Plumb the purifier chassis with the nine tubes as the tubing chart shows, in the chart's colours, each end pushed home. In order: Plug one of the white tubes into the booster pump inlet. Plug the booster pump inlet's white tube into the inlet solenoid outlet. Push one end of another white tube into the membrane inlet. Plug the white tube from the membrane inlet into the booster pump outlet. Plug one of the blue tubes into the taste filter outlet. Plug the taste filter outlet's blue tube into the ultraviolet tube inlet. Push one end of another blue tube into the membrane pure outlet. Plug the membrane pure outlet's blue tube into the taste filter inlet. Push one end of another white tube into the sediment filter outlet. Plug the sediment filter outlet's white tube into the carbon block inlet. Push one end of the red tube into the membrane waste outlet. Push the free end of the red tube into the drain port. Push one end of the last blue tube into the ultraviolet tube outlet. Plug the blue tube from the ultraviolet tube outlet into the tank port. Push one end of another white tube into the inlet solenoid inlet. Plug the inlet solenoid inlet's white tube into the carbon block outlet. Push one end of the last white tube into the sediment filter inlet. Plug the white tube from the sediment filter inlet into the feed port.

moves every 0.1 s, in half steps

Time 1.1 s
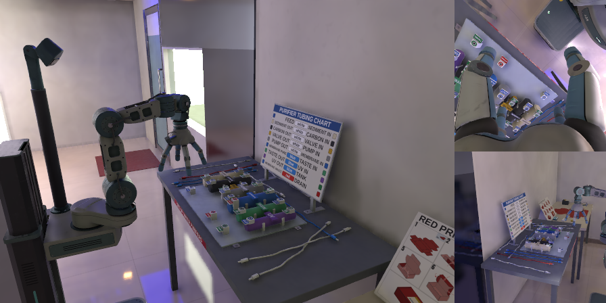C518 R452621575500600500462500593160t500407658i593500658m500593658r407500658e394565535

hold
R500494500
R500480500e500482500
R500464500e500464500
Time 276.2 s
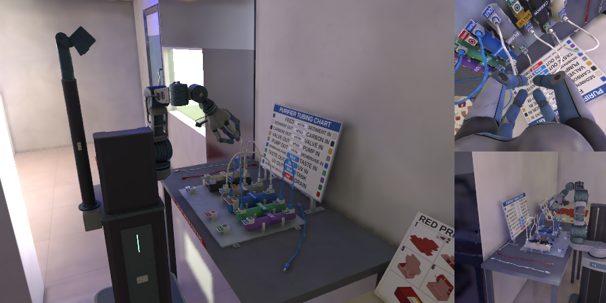C518 R506599598556579526566438543022t500479657i521500658m500521657r479500657e421556616

hold
R492494510503504499500
R480488522508510501500
R465478546516520504500
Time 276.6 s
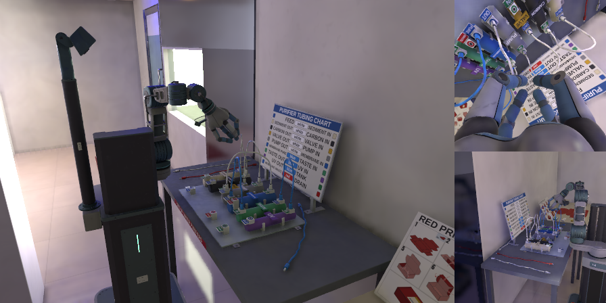C518 R504597601557578527568437539022t500479657i521500658m500521657r479500657e420555619

R453472563522530509500
R449474579528536511500e449502559
R450482588532538512500e435516550
R451490590533540513500e429528543
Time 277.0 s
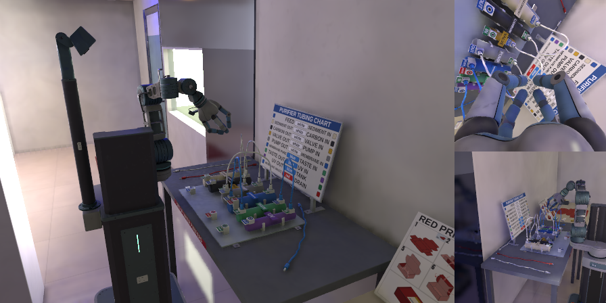C518 R494592617559577527578438508022t500479657i521500658m500521657r479500657e408556631

R450494599535542514500e426532540
R454500606535542514500e420532533
R459506604535542514500e413532524
R465512605537542515500e415526525
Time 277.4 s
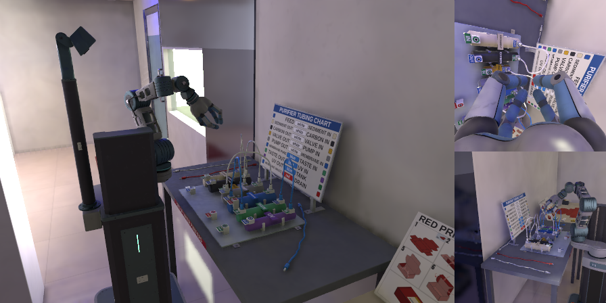C518 R484592639560575527579449467022t500479657i521500658m500521657r479500657e391563639

R470516609537542515500
R476524609535542514500
R482530607535542514500
R489538603535542514500
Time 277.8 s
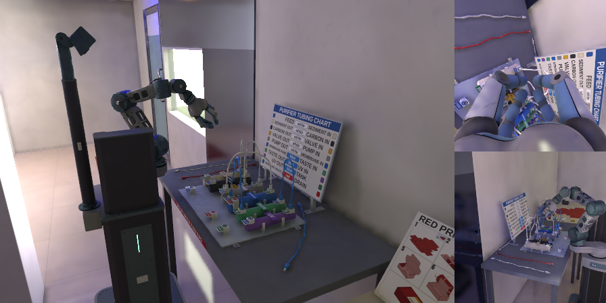C518 R479597662560574529568472432022t500479657i521500658m500521657r479500657e374564644

R502546600533544513500
R513554593532544512500
R522560591532542511500
R533568584532540511500
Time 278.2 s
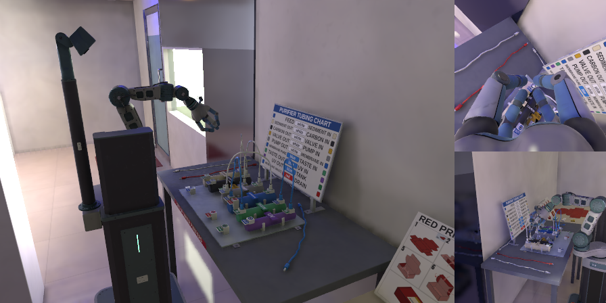C518 R482608683561574529545499410022t500479657i521500658m500521657r479500657e373558642

R544574580532538511500
R551576572532536511500
R555580567532536511500
R562584561530534510500
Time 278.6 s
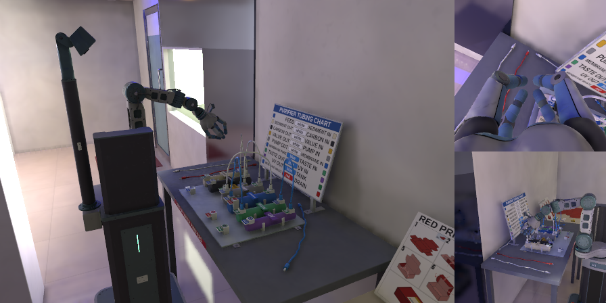C518 R492625699562573529517524404022t500479657i521500658m500521657r479500657e390555649

R565588558529530509500
R568590551528528507500
R570590547526526506500
R571592543521522506500
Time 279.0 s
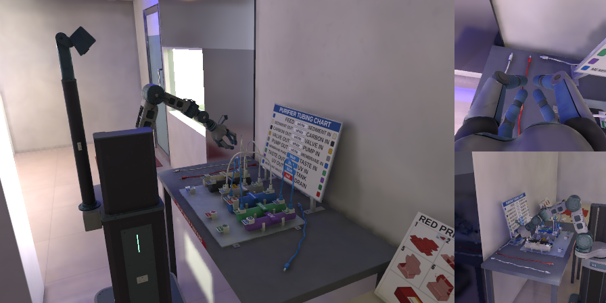C518 R506644710563572530494543410022t500479657i521500658m500521657r479500657e410560661

R571592539517518505500
R562584529512510503500
R548570521506504500500
R534550511
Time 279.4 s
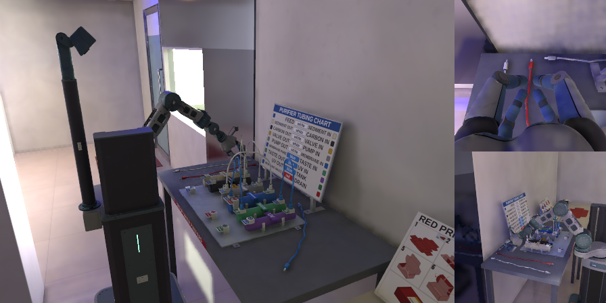C518 R518661717564571530484550415022t500479657i521500658m500521657r479500657e427571670

R520532508
R512516503
hold
hold
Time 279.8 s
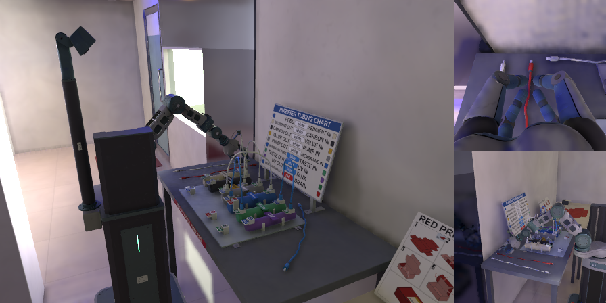C518 R521666719564571530485550415022t500479657i521500658m500521657r479500657e430574671

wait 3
R501500498
hold
R501500498
hold
hold
R506502502
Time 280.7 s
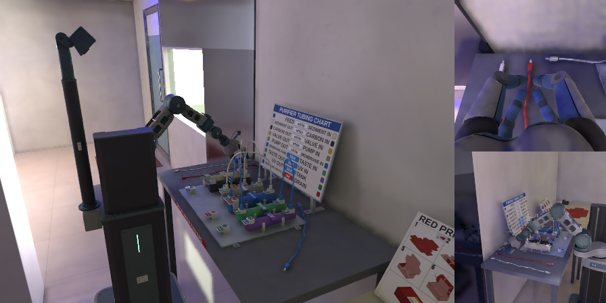C518 R521666718564571530485550415022t500479657i521500658m500521657r479500657e431574671

R513504505500502500500
R523506511500504500500
R532510517500506500500
R538514519500508500500
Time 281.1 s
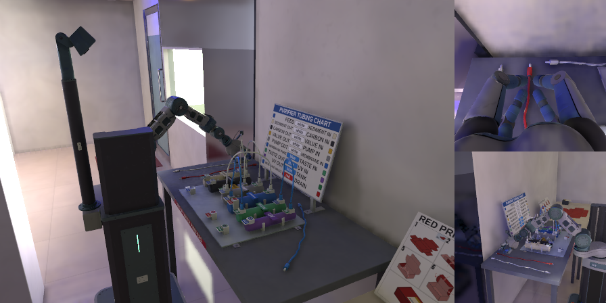C518 R526667720565571528482550415022t500479657i521500658m500521657r479500657e434578673

R539518520500508500500
R536520517501506498500
R529524514
R520524510
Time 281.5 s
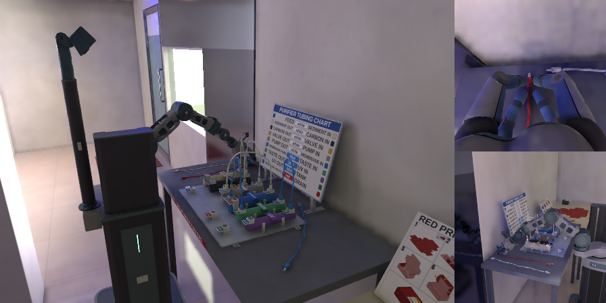C518 R534672724566571526479550416022t500479657i521500658m500521657r479500657e439585677

R511522504
R504516501
R500510500500500500500
hold
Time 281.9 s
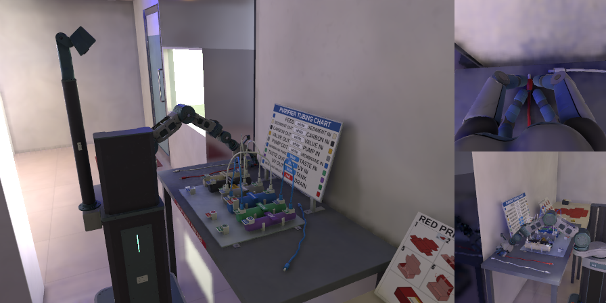C518 R535675725566571526479550416022t500479657i521500658m500521657r479500657e441588678

R498504499
Rr500500501
Rm500500501
Rt500505500i494500500m500496501r503500501
R500504500r504500501
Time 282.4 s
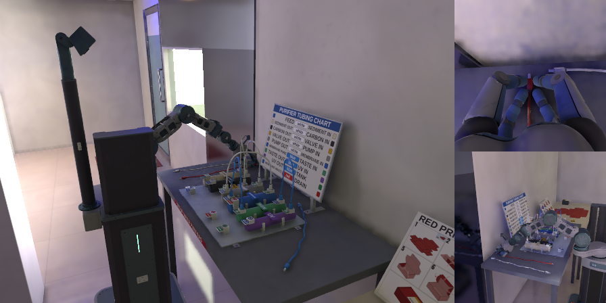C518 R535675725566571526479550416020t500480657i520500658m500519657r481500657e441588678

R500506500m500496500r504500500
R500506500t500505500i494500499m500495500r505500500
R500506500t500505500i494500500m500495500r505500500
R500506500t500505500m500495500
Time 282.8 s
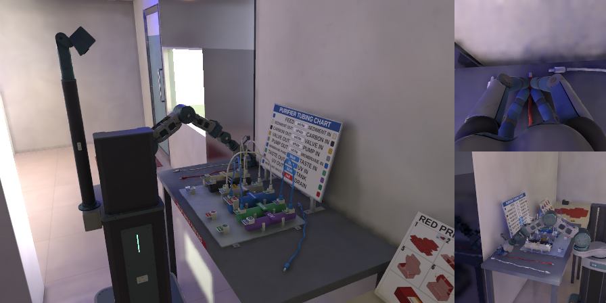C518 R535676725566571526479550416009t500487657i513500657m500514658r485500658e441588678

R500508500t500505500i495500500m500499500r506500500
Rt500505500i494500499r501500499
Rt500506499i493500499
Rt500507499i492500499
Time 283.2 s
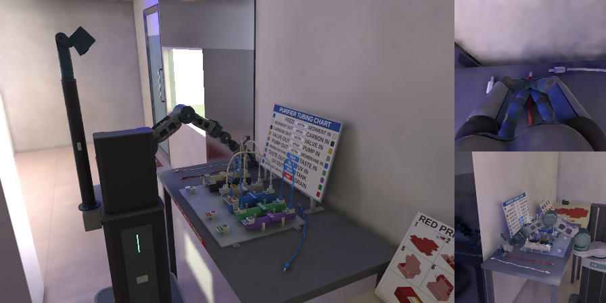C518 R535676725566570526479550416006t500489659i511500659m500514658r486500658e441588678

Rt500508498i491500498
Ri492500497m500499499
Rt500510494i486500492m500490495r510500495
R500504500t500510494i485500492
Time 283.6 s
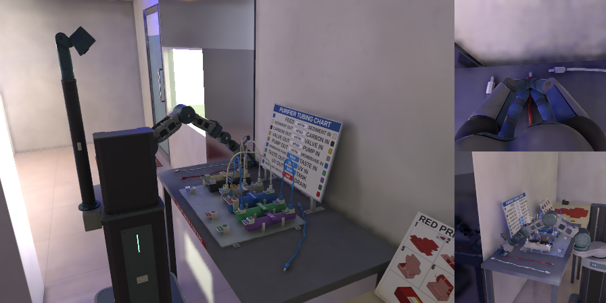C518 R535676725566570526479550416005t500491660i510500661m500514658r486500658e441589678

R498492499
R494472498m500490496r510500496
R486438492
R475410488
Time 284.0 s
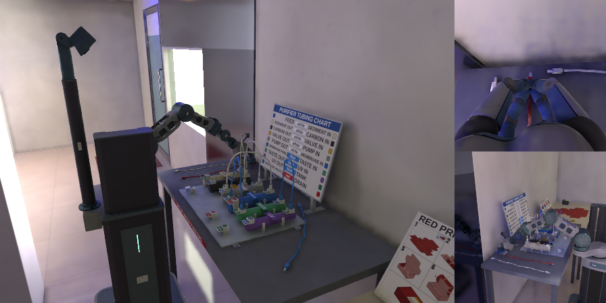C518 R534670724566571526479550416004t500491659i510500660m500514658r486500658e439584676

R462394481
R453390477
R444392474502498501500
R439394469503494503500
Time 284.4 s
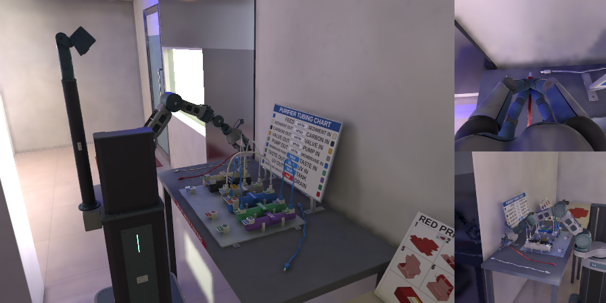C518 R524647719566570527480551416004t500491659i510500660m500514658r486500658e425569669

R436396466505492504500
R434400465507488505500
R432402465509486506500
R431402462510486506500
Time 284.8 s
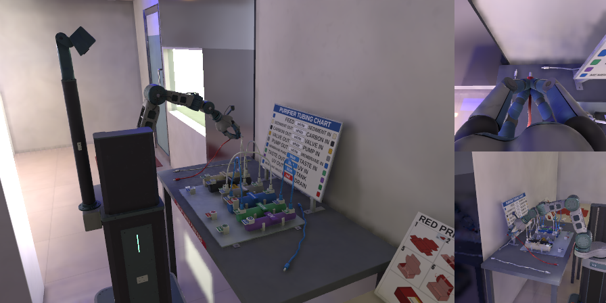C518 R509625712562570535485555418004t500491659i510500660m500514658r486500658e408558657

R430404459510484508500
R430406459510482508500
R430408459510482508500
R429406457510484508500
